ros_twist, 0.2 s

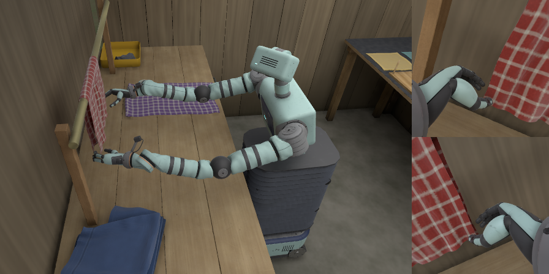R 859 -163 1017, 57 77 -28, 82 -54 19, 29, tips 12 19 104, 18 60 105, 3 60 105. L 860 155 1004, 57 -77 -28, -82 -54 -19, 29, tips 13 -19 104, 18 -60 105, 4 -60 105. Base. Camera 618 1116 1893, -13 -74 -66, -99 15 4

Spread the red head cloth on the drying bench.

right_twist: {linear: {x: 0.006, y: 0.045, z: 0.002}, angular: {x: 0.00, y: 0.00, z: 0.00}}
right_gripper: {position: 0.029}
right_thumb: {thumb_x: 0.000, thumb_y: 0.000, thumb_z: 0.000}
right_index: {index_x: 0.000, index_y: 0.000, index_z: 0.000}
right_middle: {middle_x: 0.000, middle_y: 0.000, middle_z: 0.000}
left_twist: {linear: {x: -0.002, y: -0.044, z: 0.000}, angular: {x: 0.00, y: 0.00, z: 0.00}}
left_gripper: {position: 0.029}
left_thumb: {thumb_x: 0.000, thumb_y: 0.000, thumb_z: 0.000}
left_index: {index_x: 0.000, index_y: 0.000, index_z: 0.000}
left_middle: {middle_x: 0.000, middle_y: 0.000, middle_z: 0.000}
cmd_vel: {linear: {x: 0.000, y: 0.000}, angular: {z: 0.00}}
